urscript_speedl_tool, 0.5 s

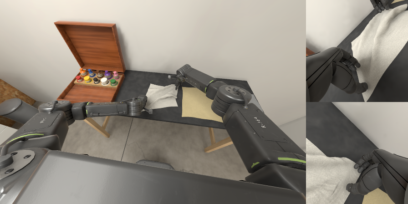R 176 569 538, -3 99 -17, 16 17 97, 37, tips 12 15 105, 18 65 105, 3 64 106, -11 64 102, -23 65 92. L -56 569 377, 3 99 17, -16 17 -97, 37, tips 12 -13 104, 18 -63 105, 3 -63 105, -11 -63 102, -24 -66 91. Base. Head 8 55. Camera 1426, 0 82 57, 100 0 0

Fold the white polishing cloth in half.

speedl(in_tool([0.002, -0.016, -0.044, 0.00, 0.00, 0.00]), a=5) # right
rq_move(127) # right
set_thumb([0.000, 0.000, 0.000]) # right
set_index([-0.001, -0.007, 0.001]) # right
set_middle([0.000, -0.002, 0.000]) # right
set_ring([0.000, 0.000, 0.000]) # right
set_little([0.000, 0.000, 0.000]) # right
speedl(in_tool([-0.004, -0.024, -0.038, -0.02, -0.01, 0.00]), a=5) # left
rq_move(107) # left
set_thumb([0.003, -0.005, 0.000]) # left
set_index([0.000, 0.000, 0.000]) # left
set_middle([0.000, 0.000, 0.000]) # left
set_ring([0.000, 0.000, 0.000]) # left
set_little([0.000, 0.000, 0.000]) # left
set_base([0.000, 0.000, 0.000])
set_head([0.00, 0.00])
